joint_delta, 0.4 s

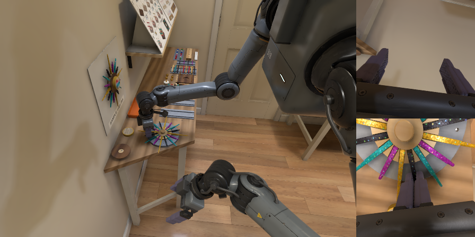R joints 15 2 -6 69 -21 -83 5, 504 -198 31, 0 -1 -100, -36 93 -1, 6. L joints -18 46 -44 130 31 -63 31, 330 210 156, 56 0 -83, 0 100 0, 94. Torso joints 669. Base. Camera 305 520 794, 5 -74 -67, -100 -9 3

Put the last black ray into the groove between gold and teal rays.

R491503501506499504500515 B500500500
